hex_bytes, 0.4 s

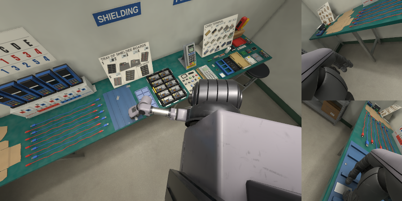R -128 877 245, 0 100 0, -95 0 -32, 5, tips 15 32 124, 22 60 126, 5 44 74, -11 40 66, -27 37 59. L -222 706 -375, 0 100 0, 97 0 -24, 96, tips 15 12 123, 26 -105 124, 5 -106 125, -16 -106 122, -40 -102 103. Base. Head -76 66. Camera 900, 0 91 41, 100 0 0

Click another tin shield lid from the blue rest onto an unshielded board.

8037FF864800800800FA97F68208047F57DA7FD800800800800800800800800800800800800800800800000800800800800800800800800800800800800800800800800800800800800
